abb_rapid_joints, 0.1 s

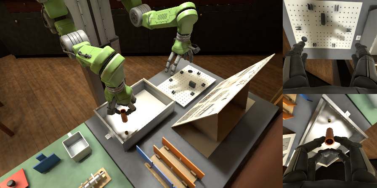R joints 5 -26 86 51 118 159 -110, 442 -197 153, -10 13 -99, -79 -62 0, 17, tips 18 -16 145, 18 16 146, -18 5 142, -18 -5 142. L joints -2 -42 83 71 122 146 -147, 403 189 134, 0 0 -100, 0 -100 0, 126, tips 18 74 147, 18 -74 147, -18 -74 147, -18 74 147. Torso joints 808. Base. Camera 801 -383 660, -54 42 -73, 66 75 -6
T_ROB_R: MoveAbsJ [4.6,-26.4,85.7,51.2,117.9,159.1,-109.6], vmax, fine, tool0;
T_ROB_R: g_MoveTo 16.6;
T_ROB_R: Set_thumb [18.5,-16.5,145.3];
T_ROB_R: Set_index [18.4,16.1,145.5];
T_ROB_R: Set_middle [-18.4,4.9,141.6];
T_ROB_R: Set_ring [-18.4,-4.8,141.6];
T_ROB_L: MoveAbsJ [-1.5,-42.3,82.8,71.4,121.6,145.8,-146.9], vmax, fine, tool0;
T_ROB_L: g_MoveTo 126.1;
T_ROB_L: Set_thumb [18.4,74.0,146.6];
T_ROB_L: Set_index [18.4,-74.1,146.5];
T_ROB_L: Set_middle [-18.4,-74.1,146.5];
T_ROB_L: Set_ring [-18.4,74.1,146.5];
Set_torso [808.1];
Set_base [0.0,0.0,0.0];

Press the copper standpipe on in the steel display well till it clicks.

T_ROB_R: MoveAbsJ [4.5,-25.7,80.7,54.2,123.2,152.6,-104.1], vmax, fine, tool0;
T_ROB_R: g_MoveTo 1.9;
T_ROB_R: Set_thumb [18.4,10.2,131.4];
T_ROB_R: Set_index [18.4,-21.9,123.5];
T_ROB_R: Set_middle [-18.4,-20.6,124.4];
T_ROB_R: Set_ring [-18.4,20.6,124.4];
T_ROB_L: MoveAbsJ [-1.5,-42.1,83.0,71.1,121.5,145.9,-147.0], vmax, fine, tool0;
Set_torso [807.1];
